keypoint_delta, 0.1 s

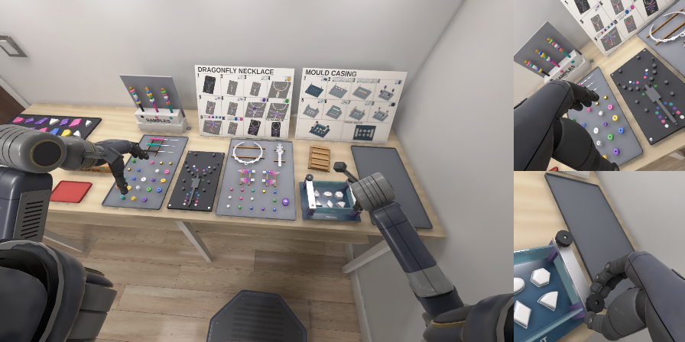R 336 580 305, 0 100 1, 83 0 56, 25, tips 14 26 125, 23 66 125, 6 67 126, -10 42 56, -22 42 51. L -333 435 328, 0 100 0, -9 0 -100, 96, tips 15 12 123, 21 -106 124, 4 -106 125, -13 -107 122, -28 -104 102. Base. Camera 665, 0 79 61, 100 0 0

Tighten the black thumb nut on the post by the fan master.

R500501501496499495503500501t500499500i500501500m500502500r500499501l500500500 L500500500 B500500500
